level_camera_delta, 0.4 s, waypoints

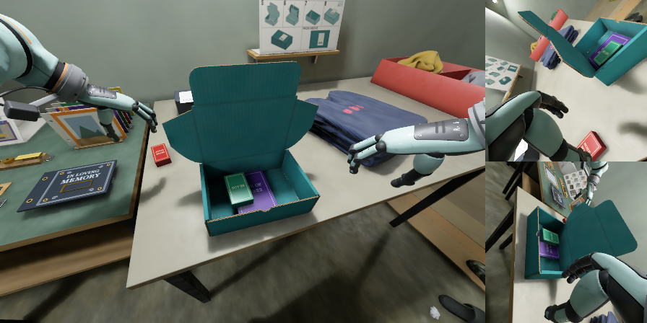R 225 203 177, 9 98 15, -84 0 54, 48, tips 12 9 105, 18 69 105, 4 69 105. L -249 220 316, -7 99 12, -86 0 -51, 66, tips 13 0 105, 17 -78 105, 3 -79 105. Base. Head -2 24. Camera 1174, 1 70 71, 100 -1 0

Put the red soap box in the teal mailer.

R498500501500500500501t500500500i500500500 L494581568500500500509t500505500i500495500m500496500 B500500500 E500500
